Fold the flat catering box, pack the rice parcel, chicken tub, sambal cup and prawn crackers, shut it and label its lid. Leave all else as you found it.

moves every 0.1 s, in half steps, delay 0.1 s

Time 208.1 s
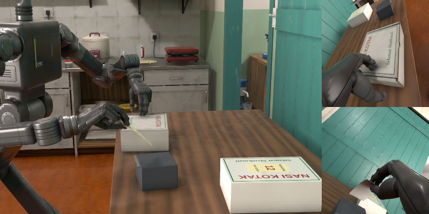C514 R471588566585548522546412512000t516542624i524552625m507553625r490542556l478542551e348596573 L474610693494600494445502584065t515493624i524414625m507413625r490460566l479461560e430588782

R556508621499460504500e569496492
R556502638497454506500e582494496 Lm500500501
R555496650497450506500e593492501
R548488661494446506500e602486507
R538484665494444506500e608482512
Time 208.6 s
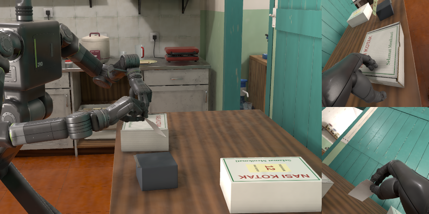C514 R484589597571552548543414529000t515542624i524552625m506553625r490543556l478542551e366595572 L474610693494600494445501584065t515493624i524414625m507413625r490460566l479461560e430588782

R527480668494442506500e609478520
R515478668494440506500e612474528
R504478660493440504500e608468535
R492480646494440503500e601466539 Lm499500501
R484486626494446503500e588466541
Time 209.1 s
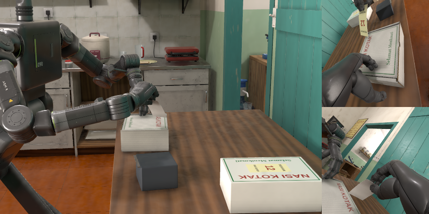C514 R489586638537558573526418551000t515542624i524552625m506553625r490543556l478542551e392589577 L474610693494600494445502584065t515493624i524414625m507413625r490460566l479461560e430588782

R480490601494452503500e574470538
R481492577494462500500e557472533
R487496548497474500500e537480522
R492498523e517490511
R496500507500496500500i497492497e504498504
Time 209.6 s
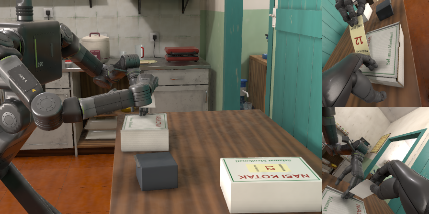C514 R483583662508561579506421561000t515542624i524552625m506553625r490543556l478542551e409582586 L474610693494600494446502584065t515493624i524414625m506413625r490460566l479461560e430588782

hold
hold
hold
hold
hold
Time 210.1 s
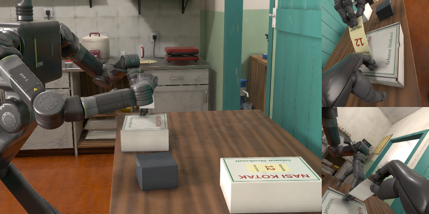C514 R483584663507561579505421561000t515542624i522552625m506553625r490543556l478542551e410582586 L474610693494600494446502584065t515493624i524414625m506413625r490460566l479461560e430588782

R500498497 Lm499500502
hold
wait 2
R500518503499498501500
R502538507499494501500 Lm500500501
R501550504
